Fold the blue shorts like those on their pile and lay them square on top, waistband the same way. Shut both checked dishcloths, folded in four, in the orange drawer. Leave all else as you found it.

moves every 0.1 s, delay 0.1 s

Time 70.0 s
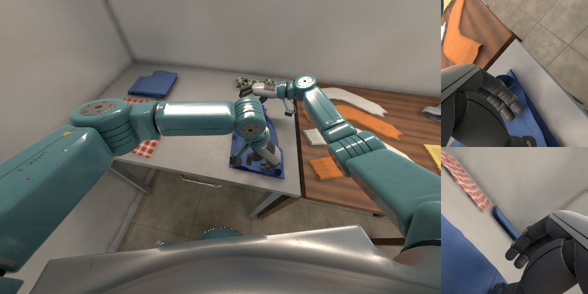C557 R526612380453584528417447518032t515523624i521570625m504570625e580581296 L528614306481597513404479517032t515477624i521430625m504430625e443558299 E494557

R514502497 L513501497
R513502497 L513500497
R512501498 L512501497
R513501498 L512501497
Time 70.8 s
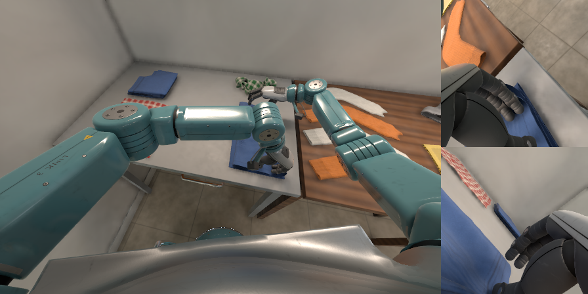C557 R536613378453584528417447518032t515523624i521570625m504570625e585581293 L538615303481597513404479517032t515477624i521430625m504430625e454559297 E494557

R514500497 L514500497
R514500498 L513500497
R514500498 L513500496
R513499498 L513500496
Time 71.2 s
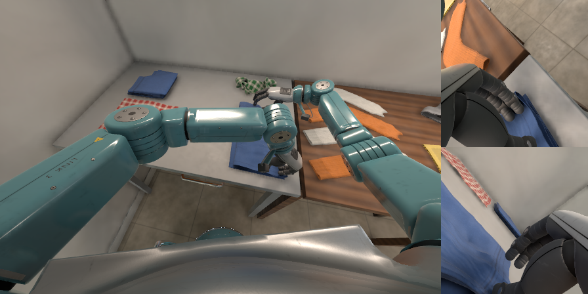C557 R542613377453583528417447518032t515523624i521570625m504570625e588580292 L544615302481597513404479517032t515477624i521430625m504430625e460559295 E494557

R512498497 L513499497
R510496498 L511497497
R508493498 L508494498
R507491497 L506491499
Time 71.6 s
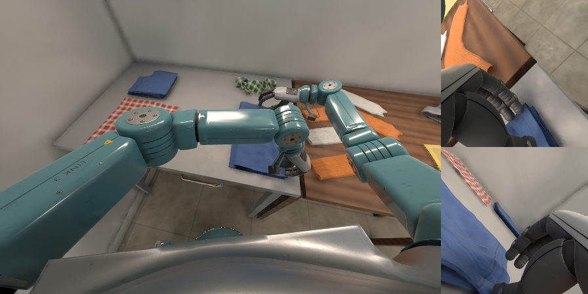C557 R547612376453584528417447518032t515523624i521570625m504570625e590580292 L548614300481597513404479517032t515477624i521430625m504430625e464559294 E494557

R505489497 L503489501
R503488497 L501487501
R502487497 L499485501e499489504
R502487497e509496497 L498485501
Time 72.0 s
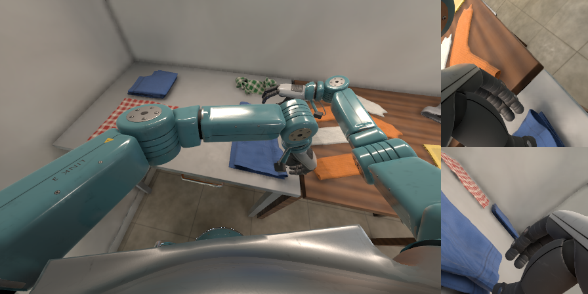C557 R549607375453584528417447518032t515523624i521570625m504570625e593579290 L550609300481597514404479517032t515477624i521430625m504430625e465555294 E494557

R502491499 L499491501
L500497500
hold
hold
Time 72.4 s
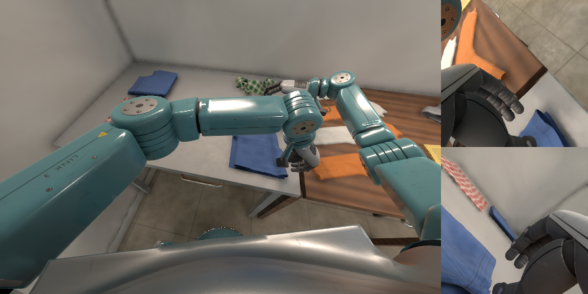C557 R550604374453584528417447518032t515523624i521570625m504570625e595578289 L550606301481597514404479517032t515477624i521430625m504430625e465554295 E494557

R501499498499502500500t500497500i500503500m500503500 L497499502500499500500t500504500i500496500m500497500
R503497497498505499500t500491500i500508500m500509500 L493497503500498499500t500509500i500490500m500491500
R504497496498507498500t500488500i500512500m500512500 L490497505500496499500t500512500i500487500m500488500
R504496495498507497500t500490500 L489497505500496499500
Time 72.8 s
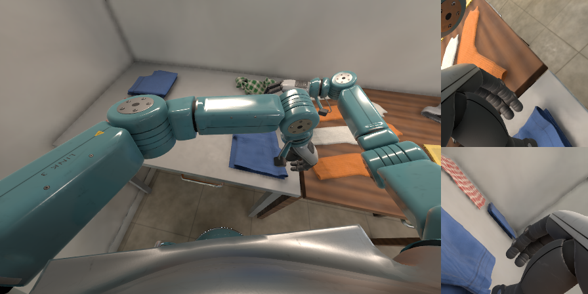C557 R551603373456585529418449524046t515517624i521577625m504578625e598579287 L547605302482597513403480514047t515484624i521422625m504422625e462554296 E494557

R504496494497508497500 L489497505500495499500i500495500
R504496494497508498500m500502500 L488496506499495499500
R505496494497509498500 L487496507499495499500
R506495494497510497500 L487496506499495499500
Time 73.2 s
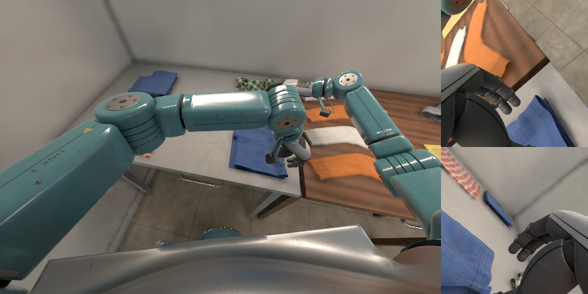C557 R553602371463588530419453536057t515511624i521583625m504583625e604579281 L542604304482598511402482507056t515489624i521417625m504417625e456554298 E494557

R505495493497510496500 L486496506499494499500
R505496492496510497500 L485496507500494499500
R504495493496511497500 L485496508500493498500
R504495492496511497500 L486496509499493498500
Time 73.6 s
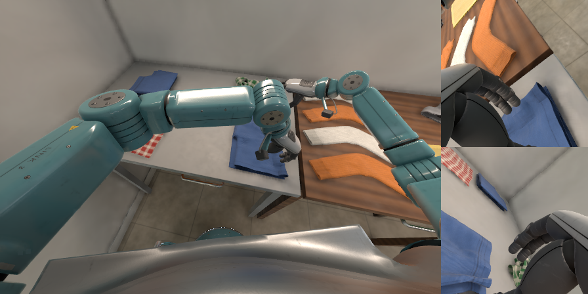C557 R555600368472591531424460551057t515511624i521583625m504583625e610576276 L536602307484598509401484498057t515489624i521417625m504417625e449554299 E494557

R504495492496511497500 L485496509499493499500
R504496492496512496500 L485496509499493499500
R504496491496512496500 L485496509499493498500
R503497490495512496500 L486496509499493498500
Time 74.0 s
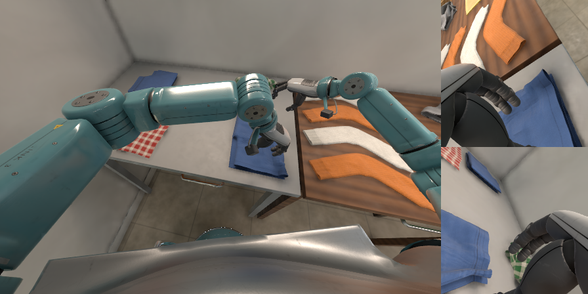C557 R557598364483594529432467565057t515511624i521583625m504583625e615573273 L530600311486599506402486488057t515489624i521417625m504417625e442554300 E494557

R502497490495513496500 L486497510499493499500
R501497490495513497500 L486497511499493499500
R501498490496513499500 L487497512499492498500
R500498489496512500500 L488498512500492498500
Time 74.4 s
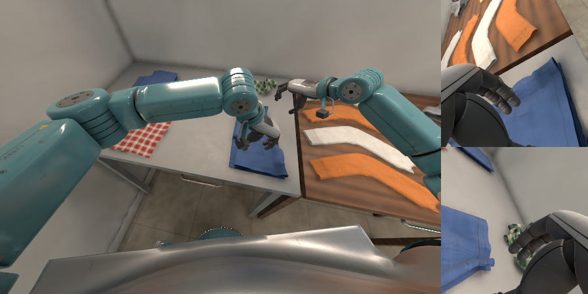C557 R559597360492596525444475579057t515511624i521583625m504583625e617571271 L524599315487599503403488478057t515489624i521417625m504417625e436554300 E494557

R499499488496512500500e503498497 L489499512500492498500
R499500488496512500500 L490499512500491498500e490497500
R498500488495512500500 L491499513500490498500
R497500488495511501500 L492499513500490498500
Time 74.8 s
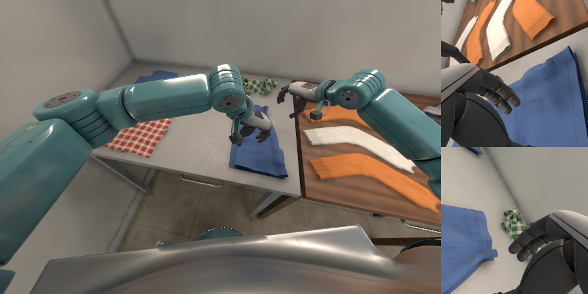C557 R558597355495598521457479588057t515511624i521583625m504583625e617571270 L520598320490599502406491467057t515489624i521417625m504417625e432554300 E494557

R496501488496511501500 L493501513500490498500
R496502488496511500500 L494501513500490498500
R495502487496511500500 L494501514500490499500
R495502488496511500500 L494501514500490499500
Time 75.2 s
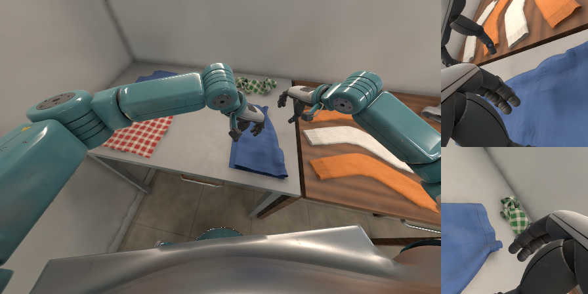C557 R557598349498599515474485595057t515511624i521583625m504583625e616573270 L517598326493600500413494452057t515489624i521417625m504417625e429554299 E494557

R495502488496511500500 L495502514501491498500
R495502488496510500500 L496502513501491498500
R494503488496510500500 L497502513500491498500
R494503488496510500500 L497502512500492498500
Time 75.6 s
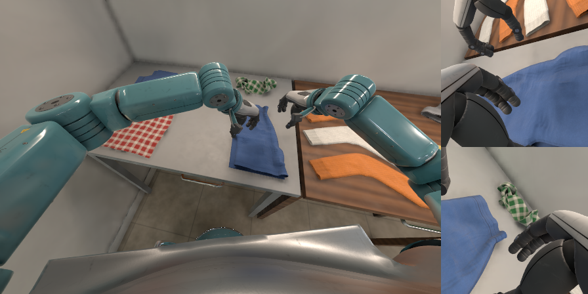C557 R555598344499599510488490599057t515511624i521583625m504583625e614575272 L516599331495600500419496442057t515489624i521417625m504417625e428555299 E494557

R494503489496509500500 L498502512501492499500
R495503489497509500500 L498502512501492499500
R495503490497508500500 L498502511500493498500
R495502491497508500500 L498502510500493498500
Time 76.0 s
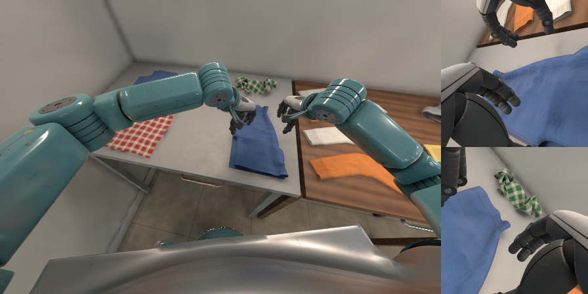C557 R552600339500600505503495600057t515511624i521583625m504583625e609579274 L515600337498600500427498432057t515489624i521417625m504417625e428557299 E494557

R495502491497507500500 L498501510500493499500
R496502492498507500500 L499501509501494499500
R497502492498506500500 L499501508501495499500
R497502494498505500500 L499502507500496499500
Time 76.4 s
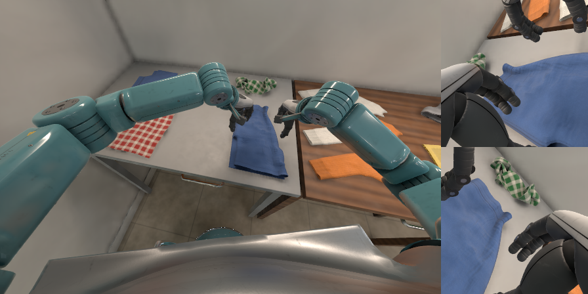C557 R551601335500600502513498599057t515511624i521583625m504583625e606582276 L514601341500600500433500425057t515489624i521417625m504417625e429557299 E494557

R498501496 L499501504
R499500499499501500500 L499500501500499500500
L500500500
hold
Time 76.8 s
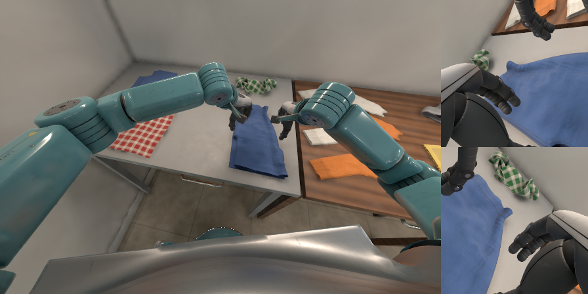C557 R550601334500600500516500599057t515511624i521583625m504583625e605582277 L514601342500600500435500424057t515489624i521417625m504417625e429557299 E494557

R500501500 L500501500
R500505500500499500500 L501505500500499500500
R500510500500497500500 L502509500500497500500
R501514500500496500500 L504513500500496500500
R501516499500495500500 L504515500500495500500e506505499
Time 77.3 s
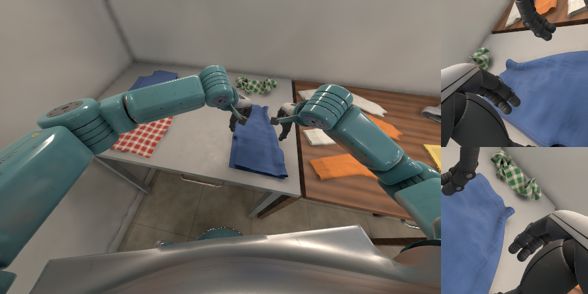C557 R550604334500600500513500599057t515511624i521583625m504583625e606583274 L515604342500600500437500422057t515489624i521417625m504417625e431559298 E494557

R500517500500495500500 L505517500500495500500e506506499
R500518500500495500500 L504518500500495500500
R501517500500495500500 L504518500500495500500
R501516500500495500500 L504517500500495500500
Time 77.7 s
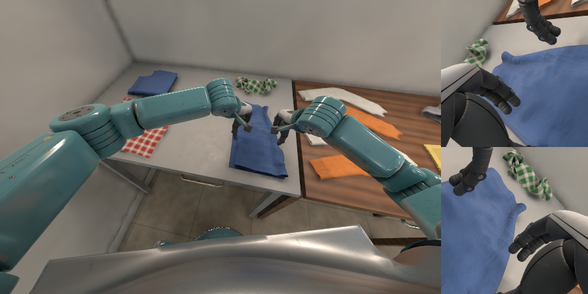C557 R550611334500600500506500600057t515511624i521583625m504583625e608583270 L516611342500600499443499418057t515489624i521417625m504417625e434562297 E494557

R500514500500496501500 L504514500500496500500
R500512500500497501500 L503512500500497500500
R500507500
hold
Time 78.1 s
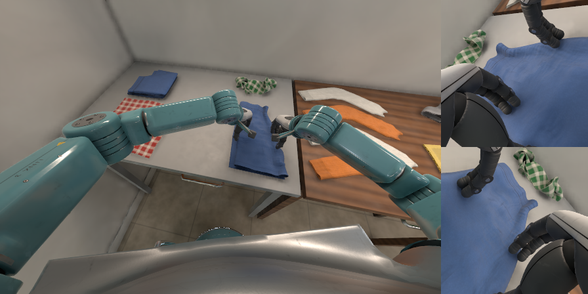C557 R550616334500600500501500600057t515511624i521583625m504583625e609584268 L518616342500600499448499415057t515489624i521417625m504417625e436565297 E494557

L500500500
hold
L500501500
R500502500 L500503500
R500505500 L500505500
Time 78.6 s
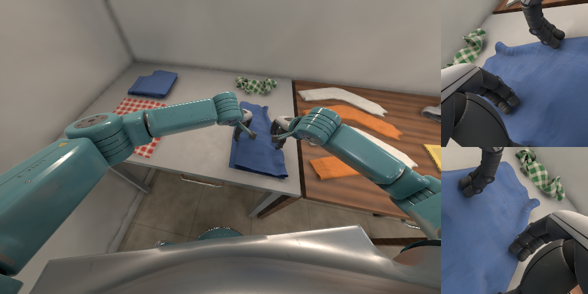C557 R550617334500600500501500600057t515511624i521583625m504583625e609584268 L518617342500600499448499415057t515489624i521417625m504417625e436565296 E494557

R500506500 L500506500
R500505500 L500505500
R500504500
L500503500m500499501
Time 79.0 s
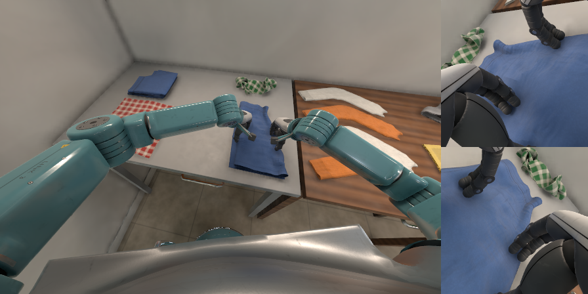C557 R550618334500600500501500600057t515511624i521582625m504583625e609584267 L518618342500600500448500415056t515489624i521417625m504417625e436566296 E494557

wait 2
Rt500506500i500495500m500495500 Lt500494500i500505500m500505500
hold
Rm500495500 Li500505500
Ri500495500m500495500 Lt500496500i500505500m500505500
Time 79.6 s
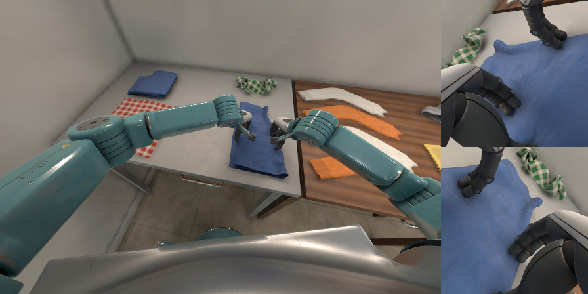C557 R550618334500600500501500600051t515513624i521579625m504579625e609584268 L518618342500600500448500415049t515484624i521421625m504421625e436566296 E494557

Rt501505500m500495500 Lt500496500i500505500
Ri500495500 Li500505500m500504500
Ri500496500m500497500 Lt500501500i500501500m500499500
Rt500505500 Lt501486498i499510499m500504500
Lt502472493i499519496m500509498
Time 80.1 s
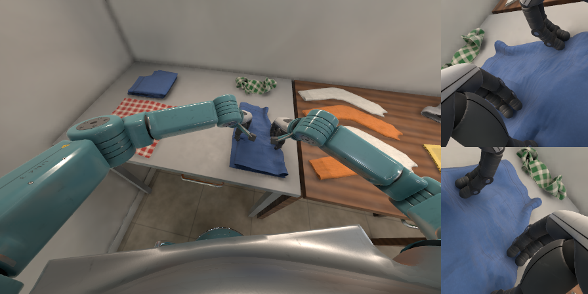C557 R550618334500600500501500600044t515515624i522575625m504574625e609584268 L518618342500600500448500415043t515482624i521424625m504424625e436566296 E494557

Rt501502500i499500500 Lt504464488i499525493m500513497
Rt501515498i499491499m500495499 Lt502475491i500519494m500512497
Rt503528493i499483496m500490497 Lt500493499i500507499m500507500
Rt503532491i499480495m500489497 Lt499503503i500502501m500502502
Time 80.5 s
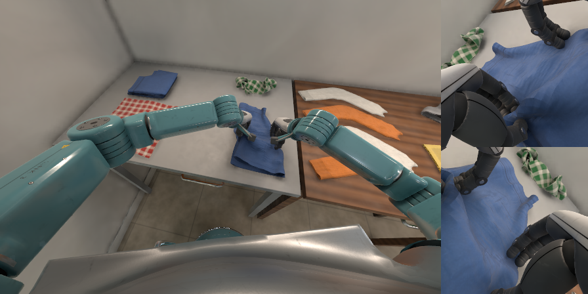C557 R550618334500600500500500600035t515521624i521572625m504571625e609584267 L518619342500600500448500415003t517456618i521440622m504436622e436566296 E494557

Rt502519495i500486497m500491498 Lt499506503i500501501
Rt500502500i500496500m500496500 Lt499506503i500500501m500501501
Rt499496502i500498500m500498501 Lt499505502
Rt499495502i500499500m500499501 Lt500504502i500498501
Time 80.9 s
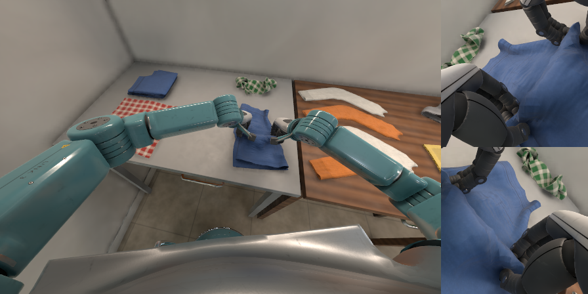C557 R550619334500600500501500600008t517538621i521561623m504562623e609584267 L518618342500600500448500415009t516463622i521441624m504437624e436566296 E494557

Rt499495502i500500501m500499501 Lt500503501
Rt499495502 Lt500503501m500500501
Rt499496502i500501501
Lt500502501
Rt500497501i500501501m500499501 Li500497501
Rt500499500i500500501 Lt500499500i500499501m500501500
Rt501510497i500493498m500495499 Lt501487496i500506499m500505499
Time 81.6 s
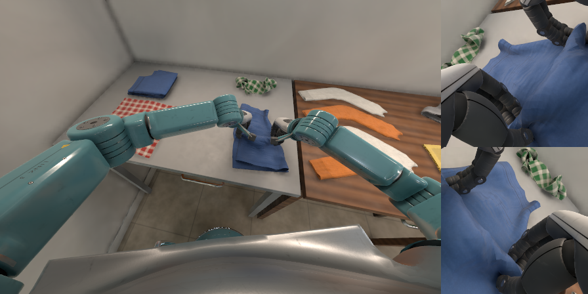C557 R550618334500600500501500600013t516532623i521560625m504561625e609584267 L518618342500600500448500415014t515467624i521440624m504437625e436566296 E494557

Rt502524491i499484494m500490496 Lt503475490i500514495m500509497
Rt504533485i499478490m501487494 Lt504467483i499521491m500513495
Li499519491
Ri499479491m501489495 L499502500t503472485
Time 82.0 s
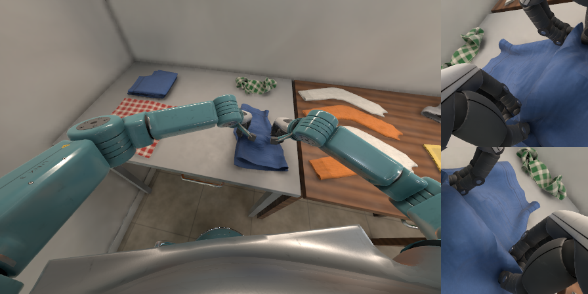C557 R550618334500600500501500600004t517539622i522558624m505557624e609584267 L518618342500600500448500415001t517459622i522444624m504443623e436566296 E494557

Rt503529485 Li498520491m501508497
Ri497478490m500488495 Lt504472485m501509497
Rt502530485i496478490 Lt505471485i501521491
Rm500487495 Li501522490m501510496
R500503499t503531484i497477489m500487494 L499503500t504470484
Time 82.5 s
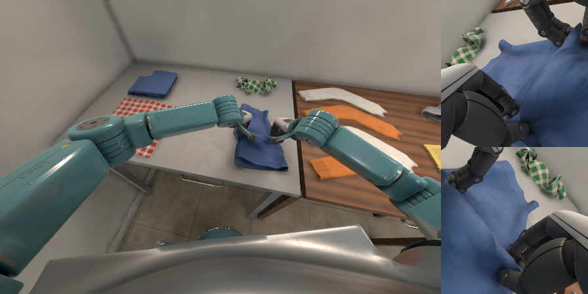C557 R550618334500600500501500600003t517539622i522557625m505556625e609584267 L518618342500600500448500415000t516459622i520444624m504444624e436566296 E494557

Ri499476489 Lt503469484i498523490m501510496
Ri499475489 Li499523489
Rm501487494
Rt503532484 Lt504468483i499524489m500511495
hold
R500504499t503533483i498475488m500486493
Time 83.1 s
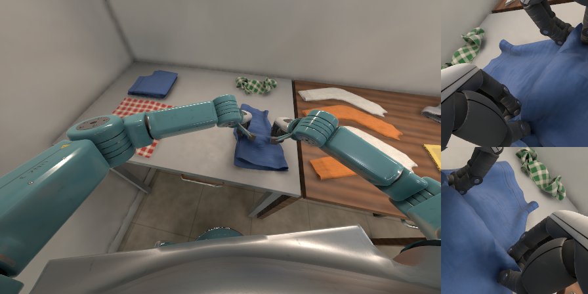C557 R550618334500600501501499600003t517538623i522557625m505555625e609584267 L518618342500600500448500415000t516459623i521444625m504445624e436566296 E494557

Lt504467482i499524488
R500503499t503533483
R500500499 L499500501m502511495
R501495499 L499495500
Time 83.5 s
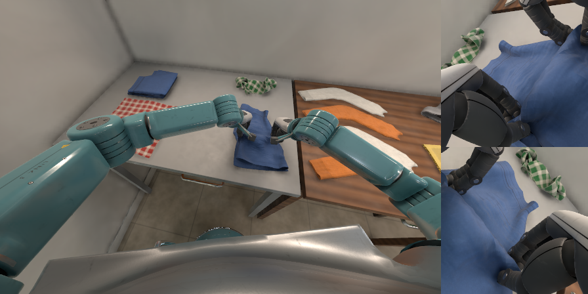C557 R550618334500600500501500600003t517538623i521557626m506555625e609584268 L518618342500600500448500415000t516460623i521444625m504446624e436566296 E494557

R501490500 L499489500
R501485500t503534482e502493506 L499485500t504466482
R500483500i499474487e502492507 L499483501
R500482500 L500482501
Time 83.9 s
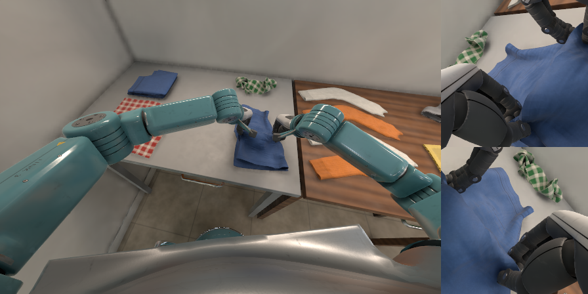C557 R550613334500600500501500600003t517538623i521557626m507554625e610582269 L518613342500600499448500415000t517460623i521444625m506446625e435564297 E494557

R500482500 L500482500i498525488
R501482500 L500482499m499511494
R501483500 L499483500
R500484500 L499484501t504465481e499489503
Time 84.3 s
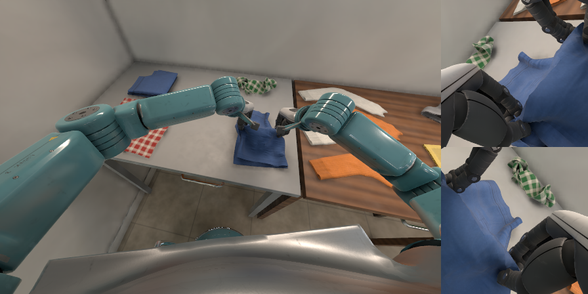C557 R551605334500600500501500600003t517538623i520557626m507554625e610580272 L518605342500600500448500415000t517460623i522444625m504447624e435560298 E494557

R500486500 L500487500m501511494e499490503
R500489500 L500489500
R501494500 L500494500i498526487
hold
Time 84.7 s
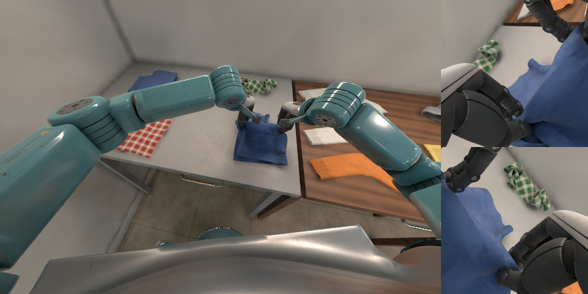C557 R551600334500600500501500600003t517538623i520557626m507554625e610579274 L517600342500600499448499415000t517460624i521444625m503447624e435557299 E494557

Li498526487
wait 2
R500487500 L500487500
R500474500 L500473500
R500467500 L499467500
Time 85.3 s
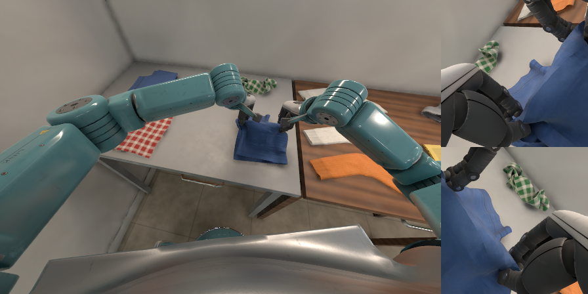C557 R551597334500600500501500600003t517538623i520557626m507554625e609577276 L518597342500600500448500415000t516460624i521444626m503447624e435554300 E494557

R500469500 L500470500
R500471500e499483515 L500471500
R500472500e503477514 L500472500
R500472500e504475513 L500473500
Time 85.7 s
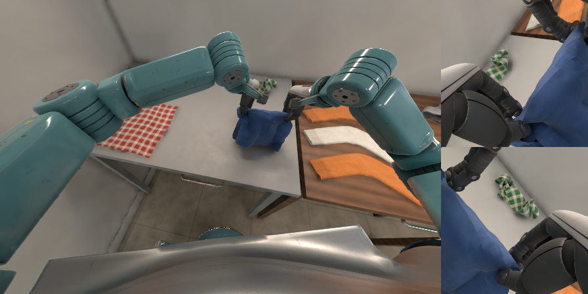C557 R551584334500600500501500600003t517538623i520557626m507554625e609570283 L517584342500600499448500415000t516460624i521444626m503447624e435548301 E494557

R500474500e503476512 L499474500500499500500
R499476502501499500500e503477510 L498475501501498500500
R498477504502498500500e502478509 L497477502501498500500
R496477507502498500500e501479509 L495478503501497500500
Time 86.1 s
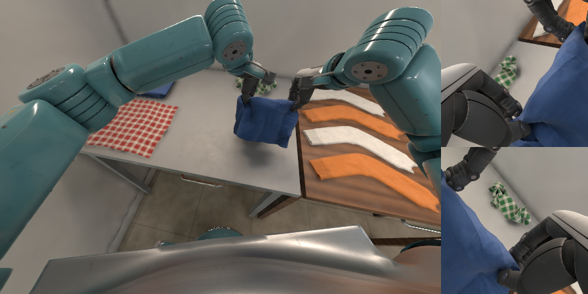C557 R550573334500600501500499600003t517538623i520557626m507554625e610561287 L517573342500600500449500414000t516460624i521444626m503447624e436542302 E494557

R494478509502497501500e500480508 L493479504501496500500
R492480511503496501500e500481507 L491479505502495500500
R492482513504496501500e500484506 L489482505502494500500
R491482515505495502500e497489506 L489483506502493499500
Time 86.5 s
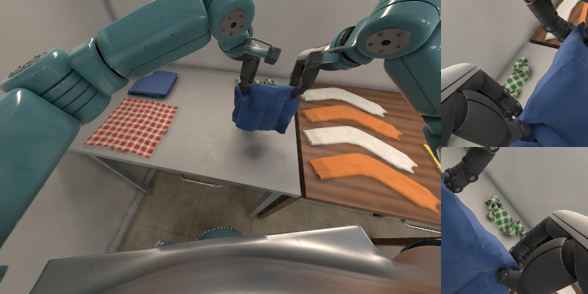C557 R548564339499600505495495600002t517538623i520557626m507554625e609553291 L514564344500600502454502411000t516460624i521444626m503447624e435537302 E494557

R489483516506495502500 L488483506502492499500
R488485518506494502500 L487484507503491499500
R487486520507493502500 L485486508503491499500
R486487521507493502500 L485488509503490499500
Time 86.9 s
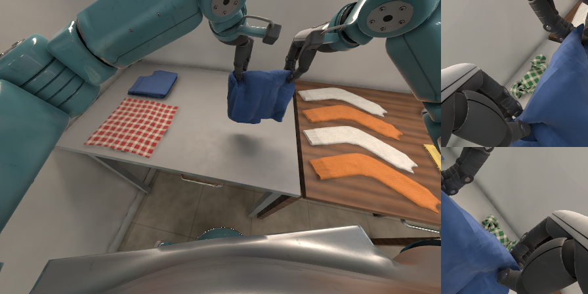C557 R543558346496599512487487598002t517538623i520557626m507554625e606551294 L509557347502600506466506406000t516460624i521444626m503447624e432534301 E494557

R484489522507493502500 L484488509503490499500
R483490523508492502500 L484489509504489499500
R483491524508492502500 L484491509504488499500e494492499
R482492525509492502500 L484492510504488499500
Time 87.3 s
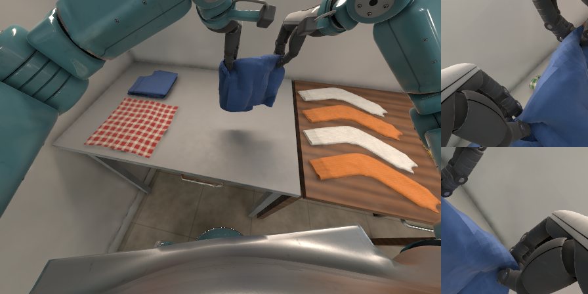C557 R536553356491597522477476594002t518539623i520557626m507554625e601552298 L502553351502599511481512403000t516460624i521444626m503447624e429532301 E494557

R481493526509492502500 L484493510504488499500
R480494526509491503500 L483494511504488499500
R479495526509491503500 L484495511504487499500
R478497527509491503500 L484496511504487499500
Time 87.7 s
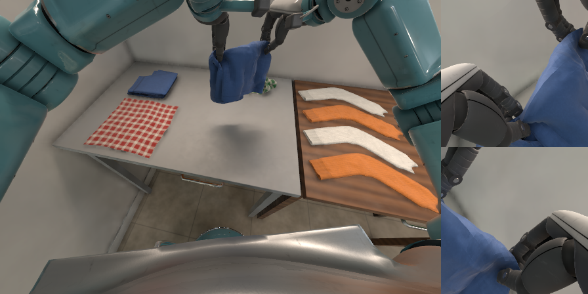C557 R527550367484593532466465587002t518539623i520557626m507554625e596553301 L495550356501598518499518402000t516460624i521444626m503447624e428530301 E494557

R478498527509491502500 L485498511504487499500
R478500527509491502500 L485499512504487499500
R477500526509491503500 L486500512504487499500
R477501526509491503500 L486500512504487499500
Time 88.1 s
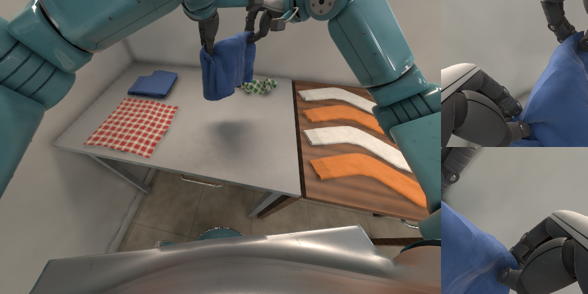C557 R519549378478589540457455578002t518539623i520558626m507555625e590555304 L489549360500597522515522404000t516460624i521444626m503447624e428530301 E494557

R477501525509491503500e484501506 L486500512504488499500
R477501524509491503500 L487500513504488499500
R478500524509492503500m498486493 L488500512504488499500
R479500523509492502500 L488500512504488499500
